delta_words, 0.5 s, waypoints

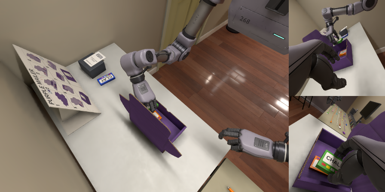R 45 627 337, 7 99 -11, 52 -13 -85, 48, tips 15 15 124, 23 78 125, 5 78 125, -12 43 56, -28 40 51. L 362 579 158, -30 94 16, 82 34 -45, 52, tips 14 -13 124, 24 -80 126, 5 -81 125, -11 -40 66, -27 -38 59. Base. Camera 746, 4 85 52, 100 -4 0

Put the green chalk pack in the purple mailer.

R right 24 down 59 near 35 tipaway 4 ccw 7 tipleft 3 close 15t500509499i500495500m500496499r500500500l500500500 L right 0 tipaway 0t500500500i500500500r500500500l500500500 B500500500
